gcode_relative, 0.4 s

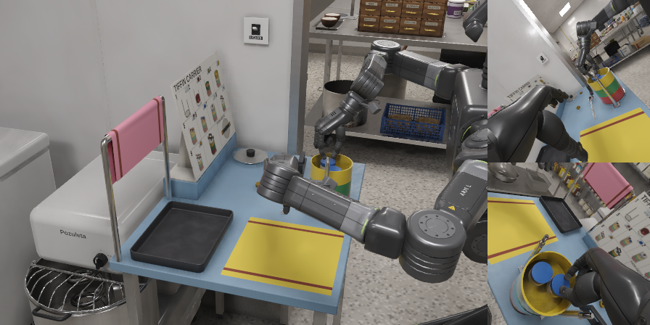R 397 -58 979, 0 0 -100, 88 47 0, 5, tips 15 31 124, 16 58 126, 7 44 74, -9 40 66, -21 39 59. L 449 249 1029, 9 -49 -86, -15 85 -50, 96, tips 15 12 123, 21 -106 124, 4 -106 125, -13 -107 122, -28 -104 102. Base. Camera 234 1314 1642, 26 -85 -45, -96 -29 0

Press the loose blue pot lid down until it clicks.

T1 G91 G1 X0.0 Y0.0 Z0.0 A0.0 B0.0 C0.0 S0.0
T1 M100 (thumb) -0.2 5.7 0.0
T1 M100 (index) 1.1 -4.4 0.2
